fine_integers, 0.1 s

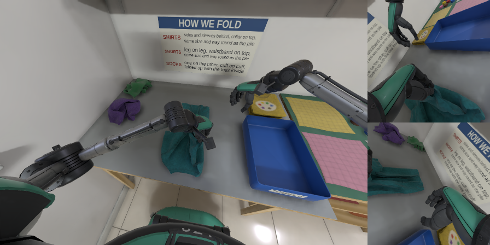R 563 -157 157, 1 0 -100, 76 65 1, 36, tips 15 22 125, 22 72 126, 4 72 126, -13 73 121, -28 75 109. L 408 -11 101, 0 -1 -100, -77 64 0, 0, tips 14 -39 125, 21 -50 126, 4 -48 126, -13 -47 122, -27 -49 109. Base. Head 9 43. Camera 131 12 521, 64 11 -76, 15 -99 -2
56316,-15679,15747,13167,28369,19,3579,1529,2152,12474,2151,7219,12559,397,7243,12559,-1256,7271,12150,-2786,7512,10945,40826,-1126,10063,13400,-28401,79,0,1408,-3887,12516,2118,-5041,12569,363,-4850,12588,-1280,-4746,12160,-2744,-4890,10891,0,0,0,1514,7511

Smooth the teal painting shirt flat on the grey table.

56312,-15683,15745,13168,28373,30,3531,1493,2191,12490,2165,7191,12547,412,7246,12609,-1254,7275,12146,-2780,7519,10943,40900,-4055,10528,14299,-28053,116,0,1936,-7415,10758,1883,-2940,11565,491,-3878,12060,-1277,-4807,12154,-2749,-4884,10891,-8,1,0,1490,7503
